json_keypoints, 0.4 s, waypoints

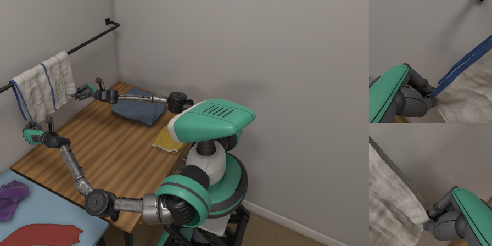R 831 -131 1080, 73 62 -29, 65 -76 0, 0, tips 15 42 124, 22 51 126, 3 45 124, -12 47 121, -28 49 109. L 840 125 1072, 72 -64 -26, -67 -74 -1, 0, tips 14 -44 124, 22 -52 126, 5 -50 125, -12 -47 122, -28 -49 109. Base. Camera -87 674 1952, 25 -69 -67, -91 -41 9
{"right": {"points": [744.0, -205.9, 1115.2, 824.5, -123.5, 1080.2, 837.5, -138.7, 1080.2], "thumb": [15.1, 42.4, 124.3], "index": [21.8, 51.1, 125.9], "middle": [2.9, 44.8, 124.2], "ring": [-12.4, 47.1, 121.5], "little": [-27.7, 49.0, 109.3]}, "left": {"points": [753.8, 201.9, 1102.3, 833.7, 117.3, 1071.4, 847.1, 132.2, 1071.6], "thumb": [13.6, -44.1, 123.9], "index": [21.8, -51.9, 126.2], "middle": [5.0, -49.9, 124.7], "ring": [-12.1, -47.3, 121.9], "little": [-27.9, -49.3, 108.9]}, "base": [0.0, 0.0, 0.000]}

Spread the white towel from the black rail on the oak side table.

{"right": {"points": [713.4, -207.8, 1114.2, 794.3, -125.8, 1079.0, 807.3, -141.1, 1079.0], "thumb": [19.6, 77.2, 104.8], "index": [18.6, 29.7, 115.8], "middle": [5.6, 37.1, 119.0], "little": [-27.5, 49.6, 109.3]}, "left": {"points": [719.3, 203.9, 1103.6, 798.6, 119.0, 1071.9, 812.0, 133.9, 1072.0], "thumb": [20.0, -77.5, 105.6], "index": [18.2, -29.4, 115.0], "middle": [5.0, -41.2, 119.9], "ring": [-12.0, -47.3, 121.9], "little": [-27.8, -49.3, 108.9]}, "base": [0.1, 0.0, 0.000]}
